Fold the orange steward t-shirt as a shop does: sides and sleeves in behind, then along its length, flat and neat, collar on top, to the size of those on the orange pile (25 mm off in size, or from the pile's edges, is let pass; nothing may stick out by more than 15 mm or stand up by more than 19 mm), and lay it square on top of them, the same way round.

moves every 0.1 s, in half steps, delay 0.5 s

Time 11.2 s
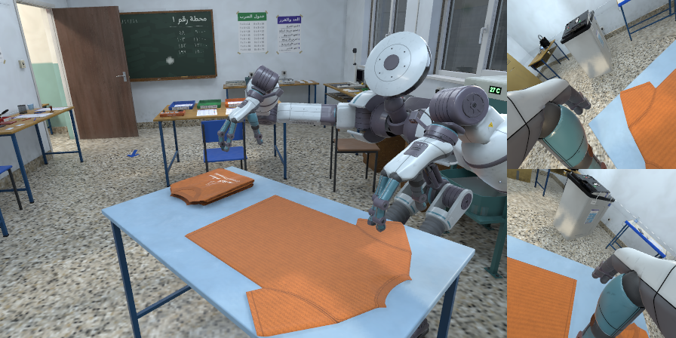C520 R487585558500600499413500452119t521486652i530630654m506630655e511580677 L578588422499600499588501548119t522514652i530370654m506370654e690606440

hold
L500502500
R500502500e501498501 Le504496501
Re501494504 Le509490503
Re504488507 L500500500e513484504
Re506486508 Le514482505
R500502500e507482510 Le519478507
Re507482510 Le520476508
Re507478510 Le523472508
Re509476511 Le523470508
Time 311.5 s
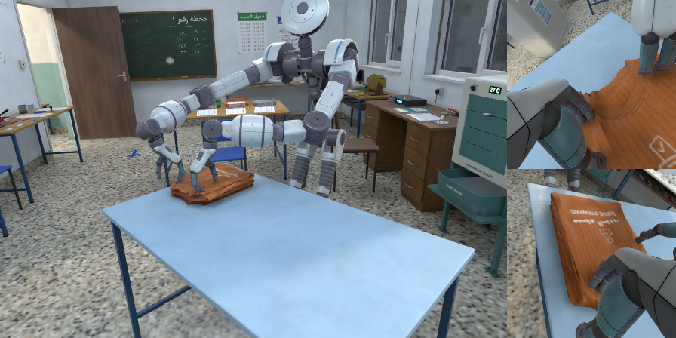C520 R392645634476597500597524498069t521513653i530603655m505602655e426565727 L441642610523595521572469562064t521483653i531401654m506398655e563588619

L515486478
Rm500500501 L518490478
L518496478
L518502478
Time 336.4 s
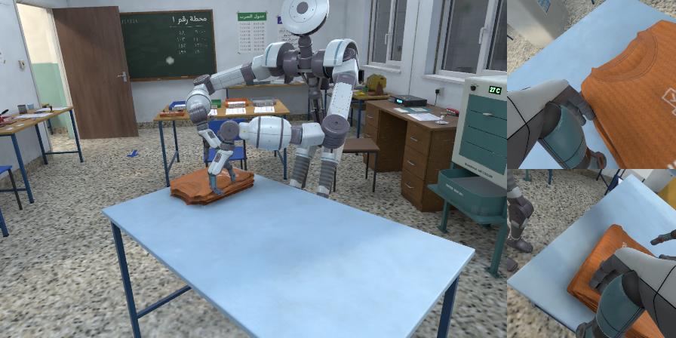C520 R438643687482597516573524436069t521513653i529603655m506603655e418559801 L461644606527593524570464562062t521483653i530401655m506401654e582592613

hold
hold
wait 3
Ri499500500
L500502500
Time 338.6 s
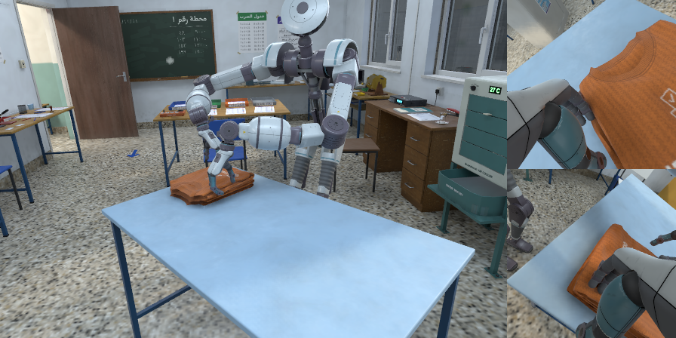C520 R438643687481597516573524436069t521513653i530602655m506603655e418559801 L461645607526593524570464562062t521483653i530402655m506401654e581592614

L496500504
L496500504i500498500
L496502504
L497502506
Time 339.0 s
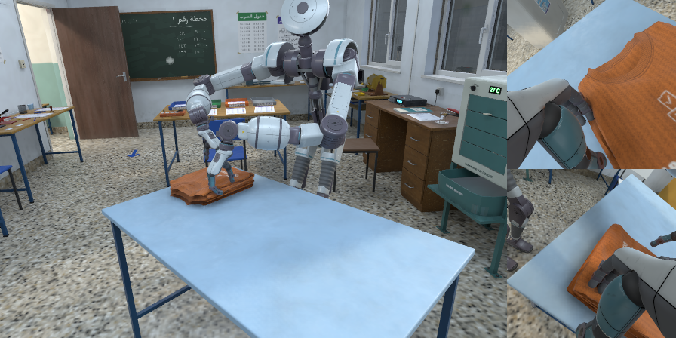C520 R438643687481597516573524436069t521513653i530602655m506603655e418559801 L460645608527593524570464562062t521483653i530402655m506401654e580592614

L497502506
L494500506
L494500506i501499500
L496502504
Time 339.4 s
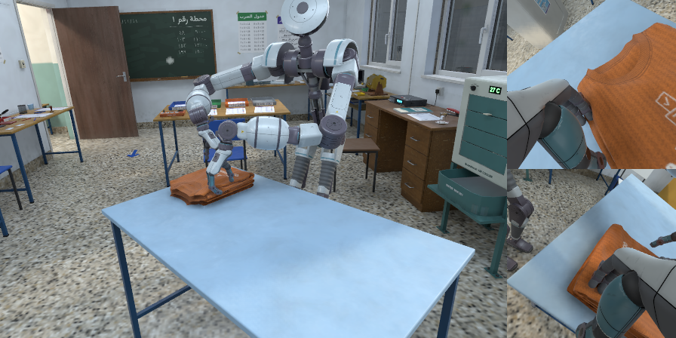C520 R438643687481597516573524436069t521513653i530602655m506603655e418559801 L459645609526593524570464562062t521483653i530401655m506401654e580592614

L497502503m499500500
L497500503
hold
hold
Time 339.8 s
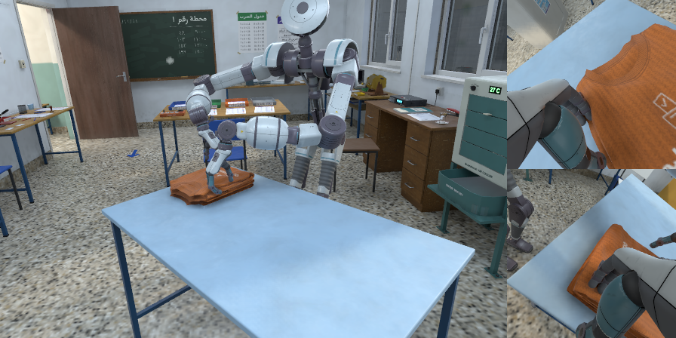C520 R438643687481597516573524436069t521513653i530602655m506603655e418559801 L458644609526594524570465562062t521483653i530400655m506401654e579592615

L500502500
hold
hold
hold
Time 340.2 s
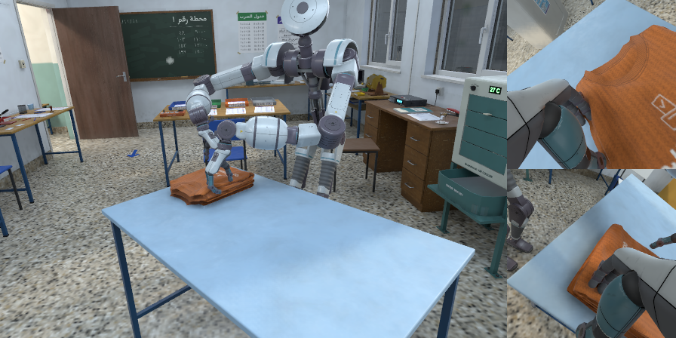C520 R438643687481597516573524436069t521513653i530602655m506603655e418559801 L458645610526594524570465562062t521483653i530400654m505401654e578592615

L500500500i500500499
L500498500i500500499
L500494497i499500500
R500502500 L501488496i500500501
L503484494
R500504500 L503482497
L500480497501502499500
R499504501 L499480499
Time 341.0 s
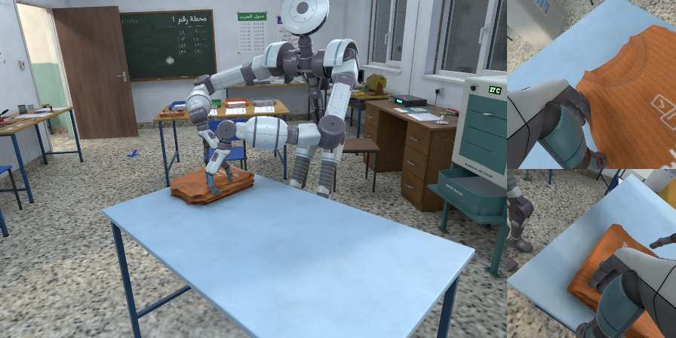C520 R438643687482597516573524436069t521513653i530602655m506603655e418559801 L458644610526593524570464562062t521483653i530401654m505401654e578592615

R499504501i499500500 L497480500
L497482503
R501504501 L493478507499500501500
L487478510
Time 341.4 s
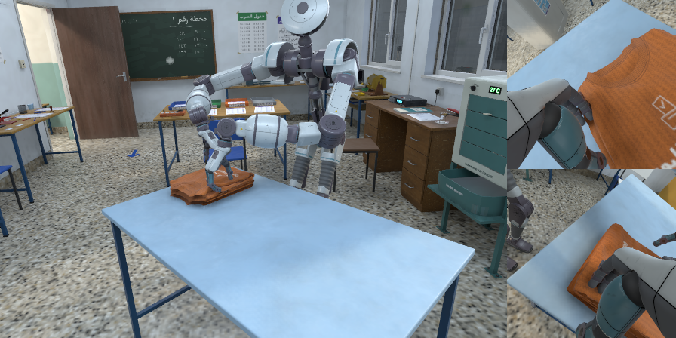C520 R438644687482597516573524436069t521513653i530602655m506603655e418559801 L458641609527593524570464562062t521483653i530401655m505401654e579591614

R499504501 L485482513499500501500
L483486514
R499504501 L483492517
Ri501500500 L482496516499500501500
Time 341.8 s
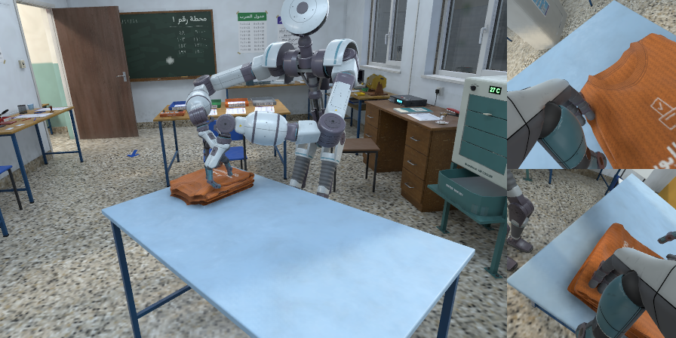C520 R438645687482597516573524436069t521513653i529602655m506603655e419559801 L458636610527593524570464562062t521483653i530401655m505401654e578590613

R500504500 L481502517
L478506520
L478508523499500501500
R499502501m499500499 L481508520
